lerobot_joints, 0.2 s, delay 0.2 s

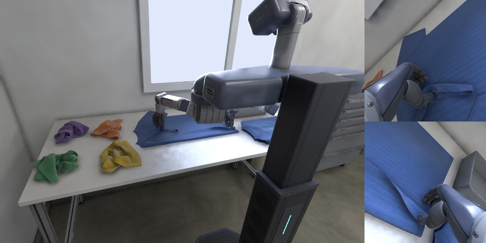R joints 35 56 -67 60 44 -73 19, 591 -246 826, -34 0 -94, 94 0 -34, 35, tips 15 22 124, 21 72 125, 4 72 125, -12 72 122, -28 73 109. L joints -12 67 71 31 -54 -57 -21, 693 225 832, -21 0 -98, -98 0 21, 38, tips 15 -20 124, 21 -73 125, 4 -73 125, -12 -73 122, -28 -73 109. Torso joints 603. Base. Camera -473 511 1491, 83 -31 -46, -33 -94 4
{"right_j1.pos": 35.2, "right_j2.pos": 56.0, "right_j3.pos": -67.2, "right_j4.pos": 59.9, "right_j5.pos": 44.4, "right_j6.pos": -73.3, "right_j7.pos": 18.5, "right_grip.pos": 37, "right_thumb_x.pos": 15.2, "right_thumb_y.pos": 21.6, "right_thumb_z.pos": 124.3, "right_index_x.pos": 21.0, "right_index_y.pos": 71.9, "right_index_z.pos": 125.2, "right_middle_x.pos": 4.3, "right_middle_y.pos": 72.3, "right_middle_z.pos": 125.3, "right_ring_x.pos": -12.5, "right_ring_y.pos": 71.7, "right_ring_z.pos": 121.9, "right_little_x.pos": -27.9, "right_little_y.pos": 72.9, "right_little_z.pos": 109.2, "left_j1.pos": -12.3, "left_j2.pos": 67.5, "left_j3.pos": 70.8, "left_j4.pos": 31.4, "left_j5.pos": -53.6, "left_j6.pos": -56.7, "left_j7.pos": -20.7, "left_grip.pos": 39, "left_thumb_x.pos": 15.3, "left_thumb_y.pos": -20.1, "left_thumb_z.pos": 124.0, "left_index_x.pos": 20.6, "left_index_y.pos": -73.2, "left_index_z.pos": 125.1, "left_middle_x.pos": 4.4, "left_middle_y.pos": -72.7, "left_middle_z.pos": 124.9, "left_ring_x.pos": -12.4, "left_ring_y.pos": -72.6, "left_ring_z.pos": 121.8, "left_little_x.pos": -28.1, "left_little_y.pos": -73.3, "left_little_z.pos": 109.5, "t1.pos": 602.9, "forward.pos": 0.0, "left.pos": 0.0, "turn_left.pos": 0.0}

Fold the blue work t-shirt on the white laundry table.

{"right_j1.pos": 36.1, "right_j2.pos": 55.3, "right_j3.pos": -67.2, "right_j4.pos": 61.1, "right_j5.pos": 43.1, "right_j6.pos": -71.4, "right_j7.pos": 18.8, "right_grip.pos": 36, "right_thumb_x.pos": 15.5, "right_thumb_y.pos": 21.3, "right_thumb_z.pos": 124.2, "right_index_x.pos": 21.1, "right_index_y.pos": 72.4, "right_index_z.pos": 125.1, "right_middle_x.pos": 4.4, "right_middle_y.pos": 72.0, "right_middle_z.pos": 125.4, "right_ring_x.pos": -12.8, "right_ring_y.pos": 71.7, "right_ring_z.pos": 122.1, "right_little_x.pos": -27.8, "right_little_y.pos": 73.8, "right_little_z.pos": 109.2, "left_j1.pos": -12.5, "left_j2.pos": 67.3, "left_j3.pos": 71.0, "left_j4.pos": 31.6, "left_j5.pos": -52.4, "left_j6.pos": -55.1, "left_j7.pos": -22.0, "left_grip.pos": 38, "left_thumb_x.pos": 15.3, "left_thumb_y.pos": -20.7, "left_thumb_z.pos": 124.3, "left_index_x.pos": 20.9, "left_index_y.pos": -72.9, "left_index_z.pos": 125.5, "left_middle_x.pos": 4.5, "left_middle_y.pos": -72.6, "left_middle_z.pos": 124.8, "left_ring_x.pos": -12.4, "left_ring_y.pos": -73.2, "left_ring_z.pos": 122.2, "left_little_x.pos": -28.1, "left_little_y.pos": -73.6, "left_little_z.pos": 109.6, "t1.pos": 602.9, "forward.pos": -0.2, "left.pos": 0.0, "turn_left.pos": 0.0}
